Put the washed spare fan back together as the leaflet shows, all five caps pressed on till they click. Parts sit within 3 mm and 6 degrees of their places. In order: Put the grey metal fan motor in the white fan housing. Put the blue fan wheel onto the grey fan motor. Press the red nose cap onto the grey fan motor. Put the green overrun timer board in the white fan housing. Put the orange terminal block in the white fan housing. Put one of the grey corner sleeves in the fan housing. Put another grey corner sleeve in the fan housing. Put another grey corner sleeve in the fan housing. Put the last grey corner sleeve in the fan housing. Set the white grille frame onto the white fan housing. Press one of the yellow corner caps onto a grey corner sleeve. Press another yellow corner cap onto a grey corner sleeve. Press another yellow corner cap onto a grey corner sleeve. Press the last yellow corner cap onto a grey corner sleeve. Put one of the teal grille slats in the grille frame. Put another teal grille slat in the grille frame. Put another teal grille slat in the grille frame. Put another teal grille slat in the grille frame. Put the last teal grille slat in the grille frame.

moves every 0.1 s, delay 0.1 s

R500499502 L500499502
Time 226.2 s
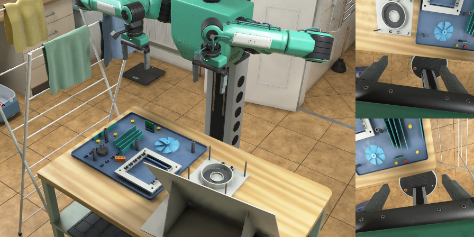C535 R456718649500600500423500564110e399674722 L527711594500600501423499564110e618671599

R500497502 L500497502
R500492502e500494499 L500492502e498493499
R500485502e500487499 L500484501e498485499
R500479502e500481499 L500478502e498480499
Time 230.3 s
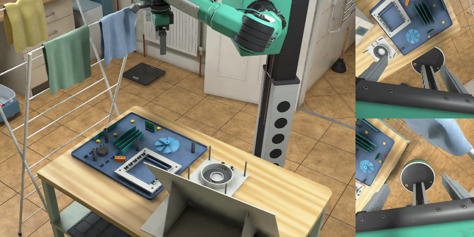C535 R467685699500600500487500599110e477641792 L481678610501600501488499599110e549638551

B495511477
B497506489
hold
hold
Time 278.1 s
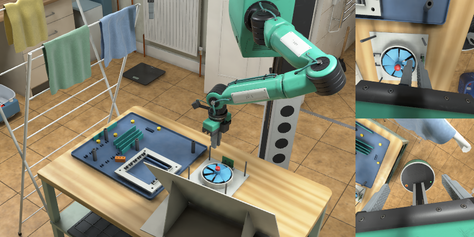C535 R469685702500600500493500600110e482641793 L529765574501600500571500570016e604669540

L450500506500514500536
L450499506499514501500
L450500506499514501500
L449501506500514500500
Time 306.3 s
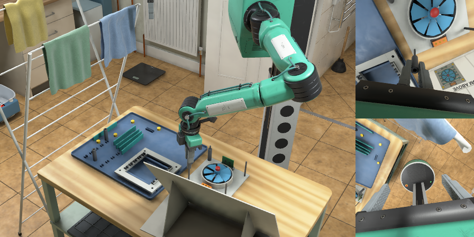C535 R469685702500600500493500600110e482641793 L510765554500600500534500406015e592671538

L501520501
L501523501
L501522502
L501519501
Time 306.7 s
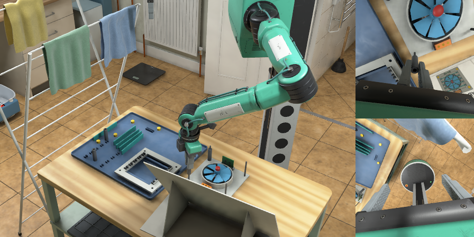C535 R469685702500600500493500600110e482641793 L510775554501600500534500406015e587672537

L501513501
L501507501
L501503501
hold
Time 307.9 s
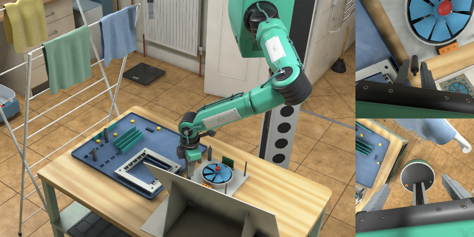C535 R469685702500600500493500600110e482641793 L510779554500600500534500406024e586673537

L501470501
L498463502
L484469506500499500500
L468479511500498500500
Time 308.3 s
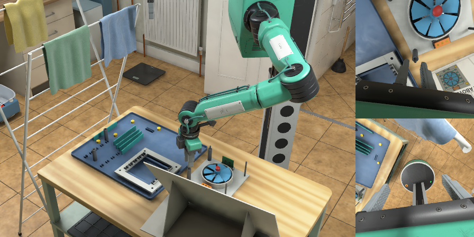C535 R470685702500600500493500600110e482641793 L507766555500600500535500406024e589671537

L457490514500497499500
Re499501498 L453498515500497499504e450507501
L452501516499498500500
L453499515499498501500
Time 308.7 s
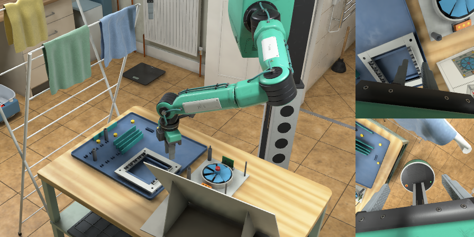C535 R469685702500600500493500600110e482641793 L486764561501600500539499408028e569675538

L455501516500497501500
L454500516500497501500
L454500516500498500500e451504515
L454501516500498500500
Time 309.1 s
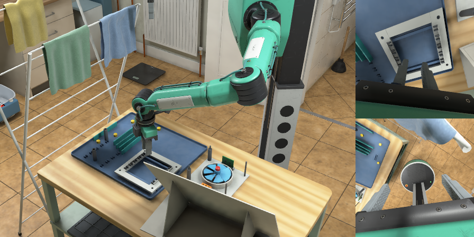C535 R469685702500600500493500600110e482641793 L466765568501600500542500409028e548677543

L452500515499497501500
L453500515499497501500
L454500516500497501500
L454500516e455506529
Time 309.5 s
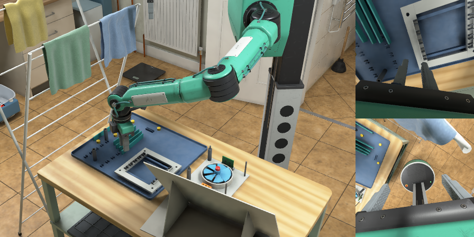C535 R469685702500600500493500600110e482641793 L444766574501600500546500411028e529680552

L454501515499498500500e456505533
L454501515499497500500e456508537
L457504515499497501500
L464507513500498501500
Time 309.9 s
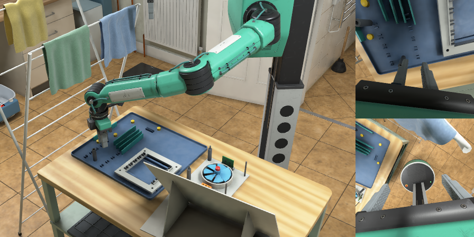C535 R469685702500600500493500600110e482641793 L423767580501600500550499413028e511683567

L479511507
L493513503
L500508500499500501500
hold
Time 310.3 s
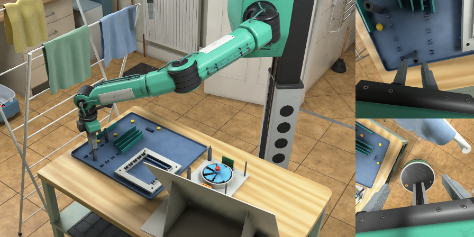C535 R469685702500600500493500600110e482641793 L417773582501600500550499414028e505687574

hold
hold
L502505501
L503511501
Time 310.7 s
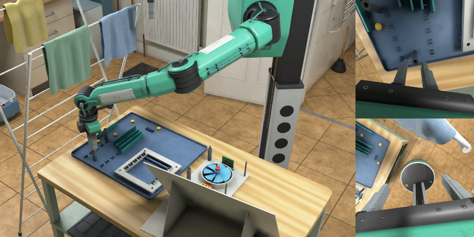C535 R469685702500600500493500600110e482641793 L418774582501600500550499414028e505688574

L503514501
L502513501
L501511501
L501507501
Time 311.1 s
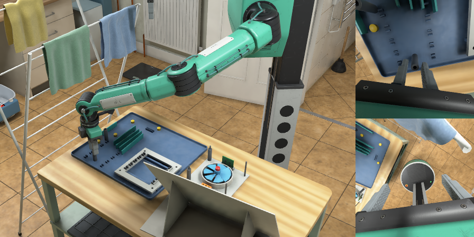C535 R469685702500600500493500600110e482641793 L418780582501600500550499414028e505692576

L502503501
hold
L502499501500499501480
hold
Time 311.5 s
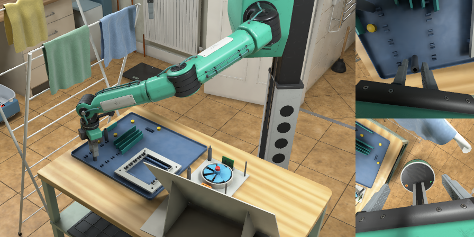C535 R469685702500600500493500600110e482641793 L418781582500600500551499414022e505692576

L501498501500500500500
hold
L501498501
hold
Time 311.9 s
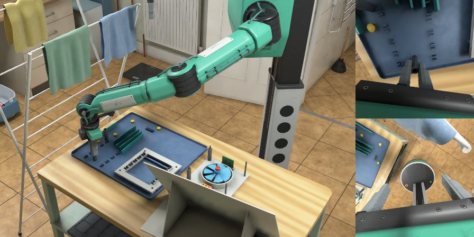C535 R469685702500600500493500600110e482641793 L418781582500600500551500414015e505692576

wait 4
L502498501
hold
hold
hold
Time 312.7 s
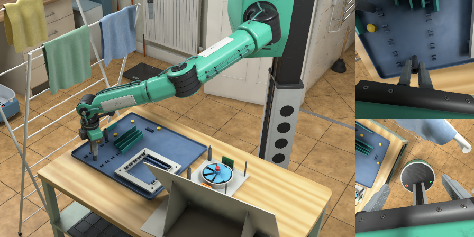C535 R469685702500600500493500600110e482641793 L418781582500600500551500414015e505692576

L501491501
L501481501e499490499
L502469501e498483496
L503460500
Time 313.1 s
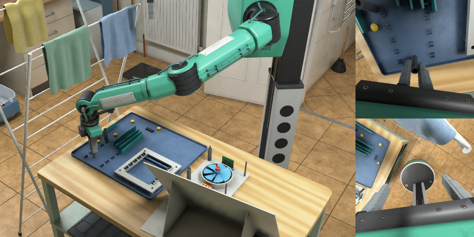C535 R469685702500600500493500600110e482641793 L418774582500600500551500414015e506687573

L512459496
L523464492
L536478487500498500500
L545491483e534489469
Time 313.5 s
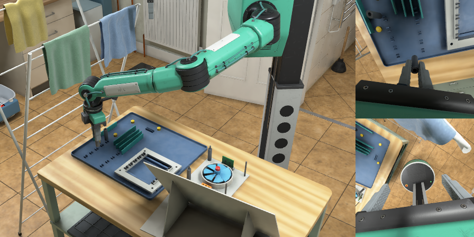C535 R469685702500600500493500600110e482641793 L427759578500600499552499414015e516679562

L550497480501498499500
L550498481501498499500
L550499481500498499500
L549498481500498499500
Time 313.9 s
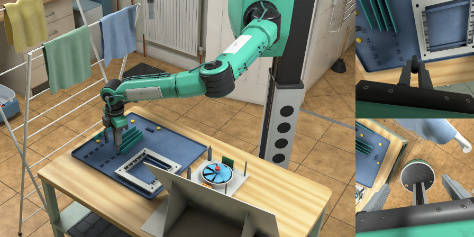C535 R469685702500600500493500600110e482641793 L449759569500600500554500416015e535676548

L550498481500498499500
L550498481500498500500
L550498481500498500500
L549498481
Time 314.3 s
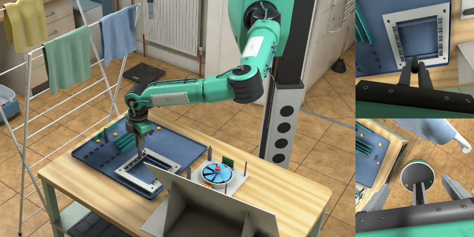C535 R469685702500600500493500600110e482641793 L470758561500600499557500418015e557675540

L549498481500498499500
L549498482
L549497482500498500500
L549497481500498500500
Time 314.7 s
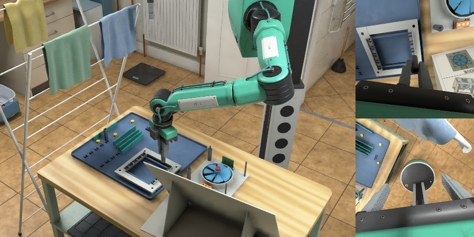C535 R469685702500600500493500600110e482641793 L492758552500600499559499419015e579673537

L549498481500498500500
Re499502498 L548498481500498500500e546497504
L548498481500498499500e546499507
L549498481500498499500
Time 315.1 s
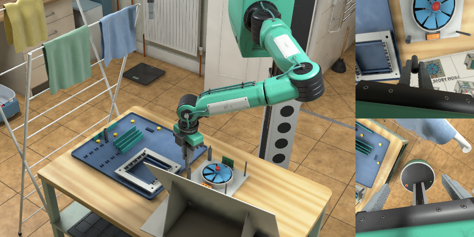C535 R469685702500600500493500600110e482642793 L513757543500600499561499421015e601671539

L550498481500498500500
L548497481500498500500
L546498482500498500500e537496514
L541500484e533498514
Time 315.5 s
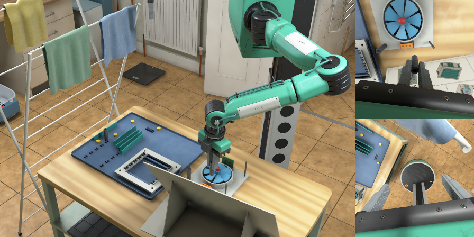C535 R469685702500600500493500600110e482642793 L535757535500600500564500423015e621668545

L528505490500499500500e517498508
L514510495e504499502
L504508499e498501499
L501502501
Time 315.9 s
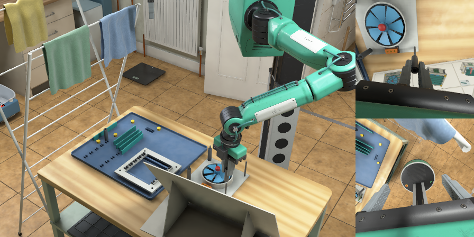C535 R469686702500600500493500600110e482642793 L543760531500600500564500424015e626668547

hold
hold
hold
hold
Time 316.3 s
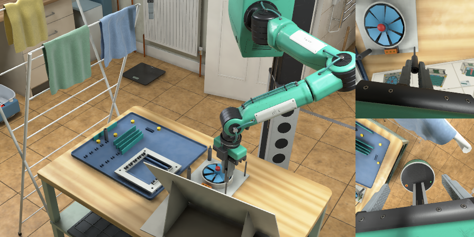C535 R469685702500600500493500600110e482642793 L543760532500600500564500424015e626667548

hold
hold
L500499501
hold
hold
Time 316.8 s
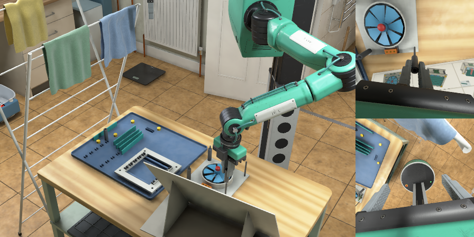C535 R469685702500600500493500600110e482642793 L542760532500600500564500424015e626668547

hold
L501500502
hold
L502501501
L502503501
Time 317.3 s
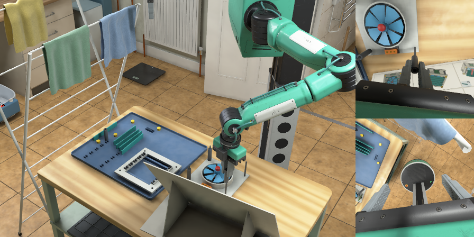C535 R469685702500600500493500600110e482642793 L543761532500600500564500424015e626667547

L501504501
L501503501
L501503501
L501503501
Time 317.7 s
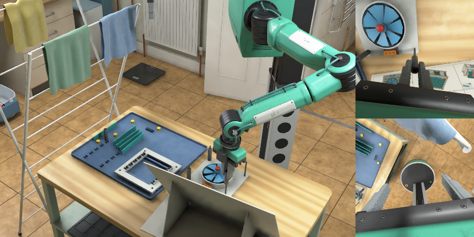C535 R469685702500600500493500600110e482642793 L543763532500600500564500424015e625667547

L501503501
L501503501500500500500
L501502501
hold
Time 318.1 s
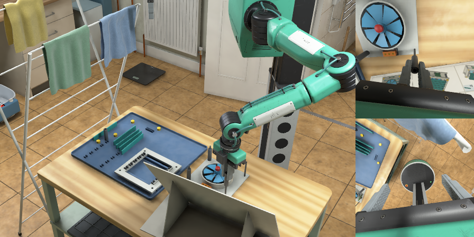C535 R469685702500600500493500600110e482642793 L543765532501600500564500424015e624667547

hold
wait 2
L500507501
L500515501
L500520501
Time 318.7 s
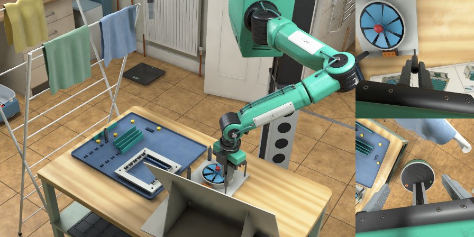C535 R469685702500600500493500600110e482642793 L543767532501600500564499424015e622668546

L501522501e489506495
L502522501e488505495
L501519502e488503495
L501513502
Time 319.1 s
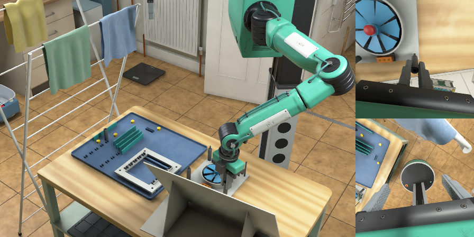C535 R469685702500600500493500600110e482642793 L543777532501600500564499423015e617669544

L501507501
L501503501
L501500501
hold
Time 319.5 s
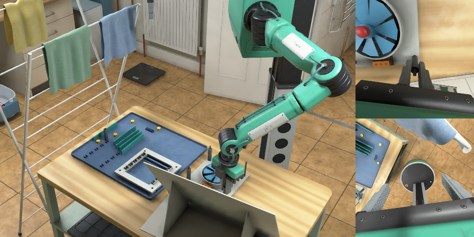C535 R469685702500600500493500600110e482642793 L543781532501600500564499424015e615669543

hold
L501499501500500500510
L501499501500500500509
hold
hold
